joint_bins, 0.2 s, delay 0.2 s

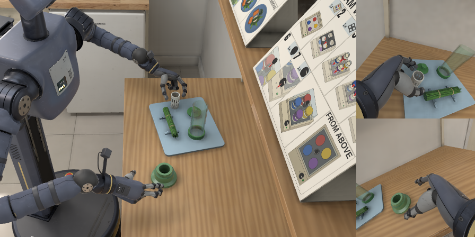R joints 0 57 -18 126 38 -35 85, 489 -186 104, 25 78 -58, 95 -30 0, 96, tips 15 -9 124, 23 101 126, 6 102 125, -10 40 66, -22 39 59. L joints -29 49 10 130 28 -36 87, 453 294 73, 46 -64 -61, -81 -58 0, 62, tips 15 -8 124, 24 -85 126, 6 -85 125, -10 -40 66, -21 -39 59. Torso joints 727. Base. Camera 730 -928 1175, -14 70 -70, 96 27 7

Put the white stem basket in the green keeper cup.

128 128 128 128 128 128 128 255 128 128 128 128 128 128 128 128 128 128 128 128 128 128 128 128 128 128 128 128 128 128 141 128 124 128 128 132 128 128 132 128 128 128 128 128 128 128 128 128 128 128
